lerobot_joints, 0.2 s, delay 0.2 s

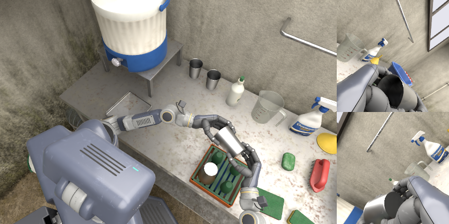R joints 67 58 -91 111 109 -14 41, 489 -39 253, 1 100 1, 100 -1 0, 54, tips 15 11 125, 21 81 126, 3 80 126, -12 77 122, -28 77 110. L joints 62 42 -77 111 86 -31 53, 488 28 255, 0 -100 0, -100 0 0, 63, tips 15 -9 124, 22 -86 125, 4 -87 126, -13 -80 121, -28 -82 109. Torso joints 564. Base. Camera 107 -138 1009, 30 42 -85, 83 -56 1
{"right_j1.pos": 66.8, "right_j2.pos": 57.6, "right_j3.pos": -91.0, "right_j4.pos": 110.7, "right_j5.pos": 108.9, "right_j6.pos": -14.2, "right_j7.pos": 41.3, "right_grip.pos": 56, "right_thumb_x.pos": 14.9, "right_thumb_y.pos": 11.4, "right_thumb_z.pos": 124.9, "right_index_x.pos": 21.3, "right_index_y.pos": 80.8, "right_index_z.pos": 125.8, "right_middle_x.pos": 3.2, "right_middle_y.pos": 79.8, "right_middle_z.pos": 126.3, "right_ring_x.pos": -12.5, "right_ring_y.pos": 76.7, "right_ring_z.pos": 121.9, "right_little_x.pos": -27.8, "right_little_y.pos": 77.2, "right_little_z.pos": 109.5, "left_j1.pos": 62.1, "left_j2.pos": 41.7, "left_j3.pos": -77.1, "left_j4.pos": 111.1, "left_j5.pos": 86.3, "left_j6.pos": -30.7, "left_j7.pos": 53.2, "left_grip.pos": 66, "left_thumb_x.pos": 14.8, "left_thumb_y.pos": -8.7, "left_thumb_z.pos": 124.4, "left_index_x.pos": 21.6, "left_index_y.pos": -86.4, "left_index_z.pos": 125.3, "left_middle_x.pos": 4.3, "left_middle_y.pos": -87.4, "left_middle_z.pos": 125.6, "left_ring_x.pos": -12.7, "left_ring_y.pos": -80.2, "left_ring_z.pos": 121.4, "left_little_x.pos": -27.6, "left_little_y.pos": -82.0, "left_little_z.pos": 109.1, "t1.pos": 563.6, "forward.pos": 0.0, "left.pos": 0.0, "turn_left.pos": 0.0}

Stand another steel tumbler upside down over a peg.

{"right_j1.pos": 66.3, "right_j2.pos": 58.0, "right_j3.pos": -91.5, "right_j4.pos": 110.9, "right_j5.pos": 108.4, "right_j6.pos": -13.4, "right_j7.pos": 42.0, "right_grip.pos": 39, "right_thumb_x.pos": 17.3, "right_thumb_y.pos": 45.4, "right_thumb_z.pos": 116.9, "right_index_x.pos": 20.3, "right_index_y.pos": 62.9, "right_index_z.pos": 122.0, "right_middle_x.pos": 3.8, "right_middle_y.pos": 69.3, "right_middle_z.pos": 122.9, "right_ring_x.pos": -12.5, "right_ring_y.pos": 74.1, "right_ring_z.pos": 121.9, "right_little_x.pos": -27.8, "right_little_y.pos": 77.3, "right_little_z.pos": 109.1, "left_j1.pos": 61.8, "left_j2.pos": 41.7, "left_j3.pos": -77.2, "left_j4.pos": 111.1, "left_j5.pos": 86.0, "left_j6.pos": -30.6, "left_j7.pos": 53.5, "left_grip.pos": 51, "left_thumb_x.pos": 17.2, "left_thumb_y.pos": -39.9, "left_thumb_z.pos": 118.5, "left_index_x.pos": 21.0, "left_index_y.pos": -64.9, "left_index_z.pos": 123.2, "left_middle_x.pos": 4.3, "left_middle_y.pos": -75.9, "left_middle_z.pos": 124.3, "left_ring_x.pos": -12.7, "left_ring_y.pos": -79.5, "left_ring_z.pos": 121.3, "left_little_x.pos": -27.5, "left_little_y.pos": -81.9, "left_little_z.pos": 109.1, "t1.pos": 563.6, "forward.pos": 0.1, "left.pos": 0.0, "turn_left.pos": 0.0}
